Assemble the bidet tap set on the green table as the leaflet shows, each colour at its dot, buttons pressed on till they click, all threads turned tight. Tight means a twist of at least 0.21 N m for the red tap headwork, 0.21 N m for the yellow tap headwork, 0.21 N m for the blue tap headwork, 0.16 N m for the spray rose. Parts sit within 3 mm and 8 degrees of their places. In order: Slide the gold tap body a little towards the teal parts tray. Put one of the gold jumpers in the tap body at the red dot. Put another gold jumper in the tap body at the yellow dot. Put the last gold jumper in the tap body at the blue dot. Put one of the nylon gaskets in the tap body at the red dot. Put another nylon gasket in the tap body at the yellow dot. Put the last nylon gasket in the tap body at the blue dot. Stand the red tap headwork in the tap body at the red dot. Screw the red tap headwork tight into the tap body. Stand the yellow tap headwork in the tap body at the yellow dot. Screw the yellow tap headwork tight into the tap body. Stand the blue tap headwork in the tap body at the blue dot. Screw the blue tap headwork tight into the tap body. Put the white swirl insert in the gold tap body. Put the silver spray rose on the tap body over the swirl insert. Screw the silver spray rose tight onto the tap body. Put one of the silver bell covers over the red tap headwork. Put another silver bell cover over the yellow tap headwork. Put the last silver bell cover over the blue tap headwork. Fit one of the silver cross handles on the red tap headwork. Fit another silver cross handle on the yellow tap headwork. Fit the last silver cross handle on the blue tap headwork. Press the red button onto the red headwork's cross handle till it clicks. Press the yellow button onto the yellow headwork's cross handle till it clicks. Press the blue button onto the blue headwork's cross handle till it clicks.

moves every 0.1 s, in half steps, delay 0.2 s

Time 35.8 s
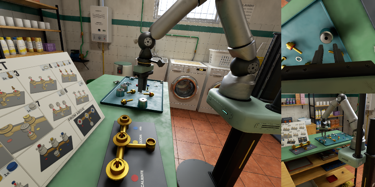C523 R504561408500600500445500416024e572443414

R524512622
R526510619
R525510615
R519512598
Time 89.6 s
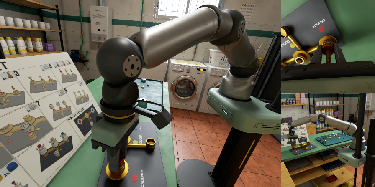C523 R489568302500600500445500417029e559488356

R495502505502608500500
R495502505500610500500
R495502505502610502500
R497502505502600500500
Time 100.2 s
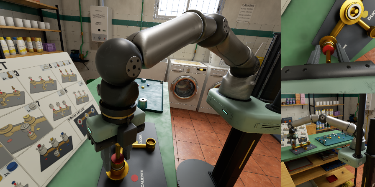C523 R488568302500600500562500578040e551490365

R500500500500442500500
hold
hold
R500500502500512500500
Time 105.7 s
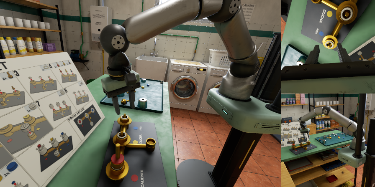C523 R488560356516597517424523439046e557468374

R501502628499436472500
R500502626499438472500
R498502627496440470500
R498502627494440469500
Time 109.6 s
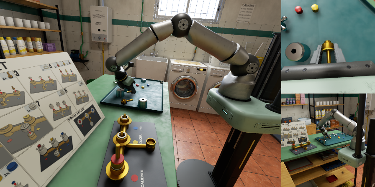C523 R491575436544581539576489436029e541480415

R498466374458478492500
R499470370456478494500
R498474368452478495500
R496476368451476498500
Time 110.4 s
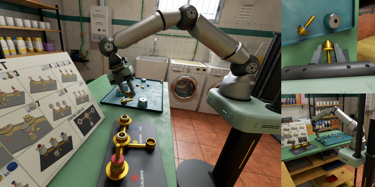C523 R490562381544590494589456488029e543475412

R496472368451476510500
R496472366451478512500
R496478368452478514500
R497486372454478513500
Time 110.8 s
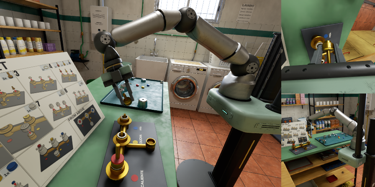C523 R489556352542586469591463521029e542479410

R497506393456480515500
R496524419458482516500
R495532454461484518500
R498532478463486518500
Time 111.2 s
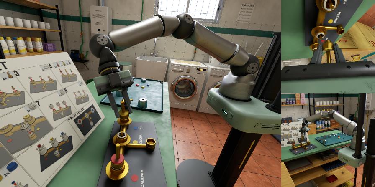C523 R489556329540576449588485545029e538487407

R498520492476492511500
hold
hold
hold
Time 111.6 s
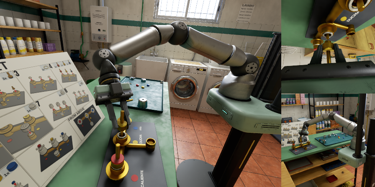C523 R488560326537569438585501552029e537491412

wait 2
R500502500
R502506500
R502508500
R502510502
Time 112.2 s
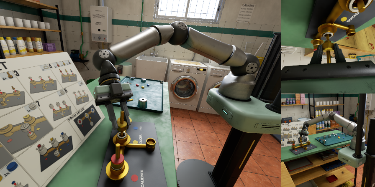C523 R489561326537570439585501552029e537492412

R500512502
R500512500
R500510500
R500510500
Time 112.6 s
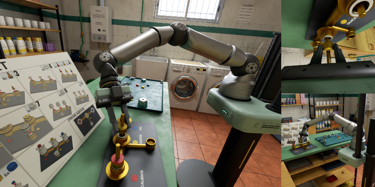C523 R489563326537570439585500552029e536492412

R500510500
R500512500
R500508500
hold
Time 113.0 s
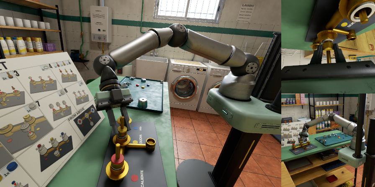C523 R489565326537569438585500552029e536494412

hold
R500500500500500500500
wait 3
R500500500500500500516
hold
hold
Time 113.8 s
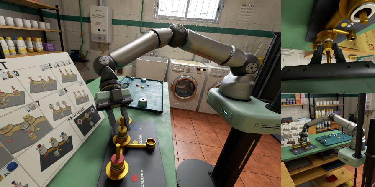C523 R489565326537569438585500552029e536494412

hold
R500502500501496504500
R498506500509478527500
R498508502518460549500
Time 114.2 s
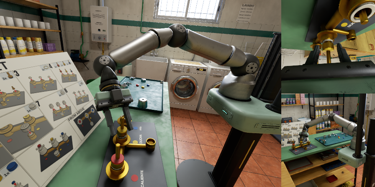C523 R489566326537570439585501553045e536494412

R500504502523450557500
R499504504525444554500
R498502502528440549500
R498502502531438545500
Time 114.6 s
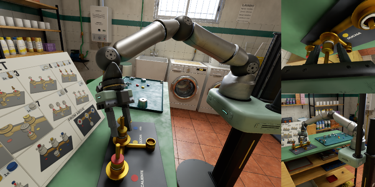C523 R489567327526588459561518577045e539486406

R496500503534438540500
R496500503535440534500
R498500502527458521500
R500500502514480509460
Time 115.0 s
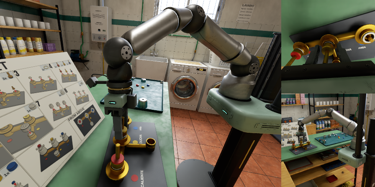C523 R488567327504600493507506600045e545477391

R498500502505494503460
R500500500502498502469
hold
hold
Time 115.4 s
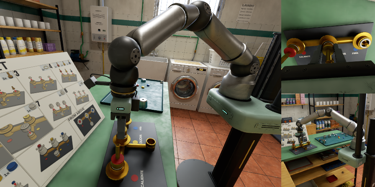C523 R488567327500600500497500600029e546477389

hold
R500500502500550500500
R500500502500600500500
R500500502500616500500
R500500502500616500500
R500500500500616500500
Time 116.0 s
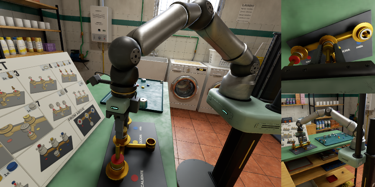C523 R488567327500600500543500590029e549474385

R498500500500618500500
R498500500500616500500
R498500500500616500500
R498500500500616500500
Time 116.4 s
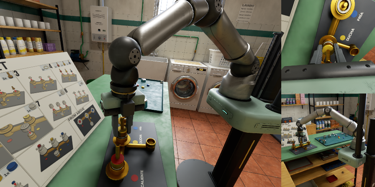C523 R488567327500600500597500523029e552472380

R498500500500616500500
R498500500500616500500
R498500500500616500500
R496500501500616500500
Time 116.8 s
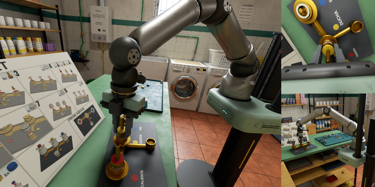C523 R488567327500600500585500448029e555471376

R496500501500616500500
R496500501500616500500
R496500501500616500500
R496500503500616500500
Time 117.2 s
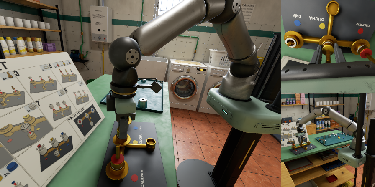C523 R488567327500600500502500400029e559471369

R496500503500616500500
R496500503500616502500
R496500503502616502500
R496500503502616500500
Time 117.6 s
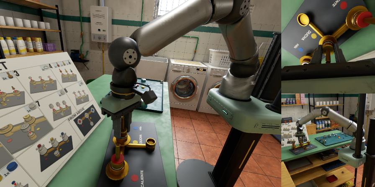C523 R488567327500600500424500435029e562472363

R497500505502616500500
R497500505502616500500
R499500504502608500511
R499500504502566500500
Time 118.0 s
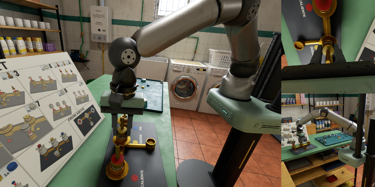C523 R488568327500600500402500518029e566474357

R500500500500522500500
hold
R502500498500492500500
R500500500502454500500
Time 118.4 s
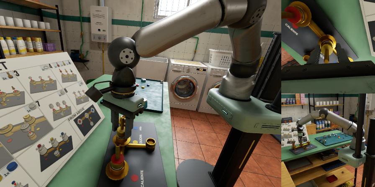C523 R488567328500600500417500556040e567474356

R500500500500414500500
R500500500500396500500
R500500500500392500500
R500500500500390500500
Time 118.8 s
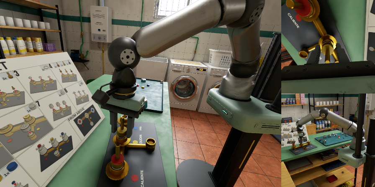C523 R488567327500600500401500515040e565473359

R500500500500392500500
R500500500500392500500
R498500500500392500500
R500500500500392498500
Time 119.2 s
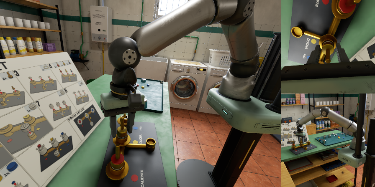C523 R488568327500600500416500445040e562472363

R500500500500392498500
R500500500500392500500
R500500500500392500500
R500500500500392500500
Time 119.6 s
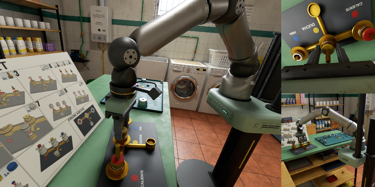C523 R488567327500600500495500400040e558471370

R500502500500392500500
R502500500500394500500
R500500500500392500500
R500500502500392500500
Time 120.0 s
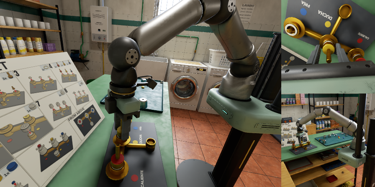C523 R488568327500600500570500429040e555471375

R500500500500392500500
R500500500500392500500
R500500500500392500500
R500500500500394500500
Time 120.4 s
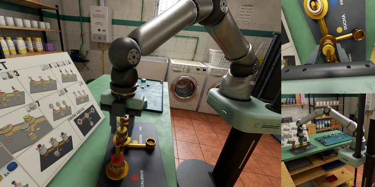C523 R488567327500600500600500493040e552472379

R500500500500392500500
R500500500500392500500
R500500500500400500460
R500502500500438500500
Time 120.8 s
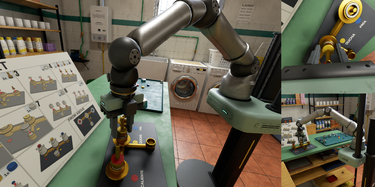C523 R488567327500600500565500576040e548475385

hold
R500502502500498500500
R500502502500508500500
R500502502500546500500
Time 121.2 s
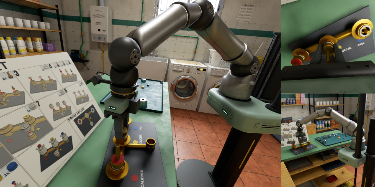C523 R488567327500600500532500595029e547476387

R500502502500588500500
R500502500500608500500
R500502500500610500500
R500502500500608500500
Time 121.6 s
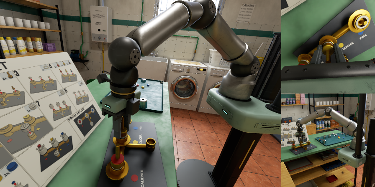C523 R488567327500600500569500572029e549474384

R498502500500610500500
R498502500500608500500
R498502500500608500500
R498502500500608500500
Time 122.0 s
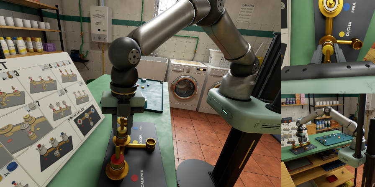C523 R488567327500600500600500497029e553472379

R498502500500608500500
R496502501500608500500
R496502501500608500500
R496502501500608500500
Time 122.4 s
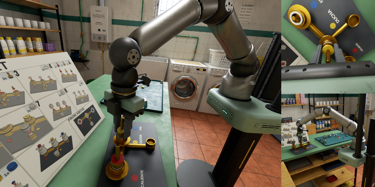C523 R488568327500600500565500424029e556471373

R496502501500608500500
R496502501500610500500
R496502503500608500500
R496502503500608500500
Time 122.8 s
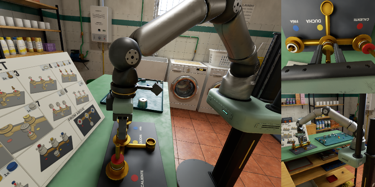C523 R488568327500600500498500400029e559471369

R496502503502608500500
R496502503502608500500
R497502505502608500500
R497502505502608500500
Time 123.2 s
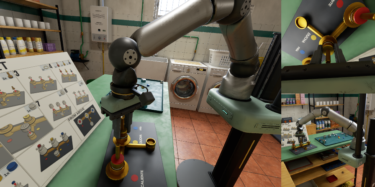C523 R488568327500600500425500434029e562472364

R497502505502608500500
R497502505502608500500
R499500504502602500500
R499500504502562500500
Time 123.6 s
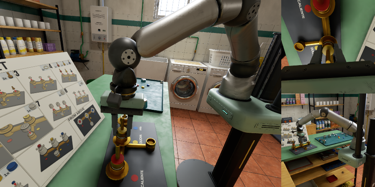C523 R488568327500600499402500521029e566474357

R499500504502520500500
hold
R499500504502500500500
hold
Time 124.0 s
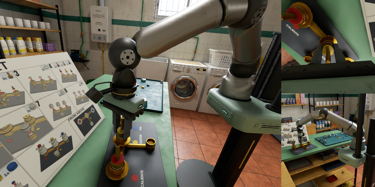C523 R488568327500600500417500556029e567474356

R500500500500500500500
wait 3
R500500500500498500511
hold
hold
R500500500
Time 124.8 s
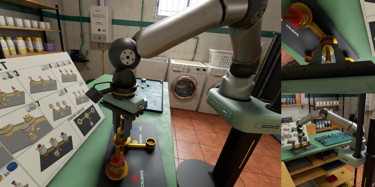C523 R488568327500600499417500556040e567474356

R500500500500496500500
R500500502502460500500
R499500504502414500500
R498500502500390500500
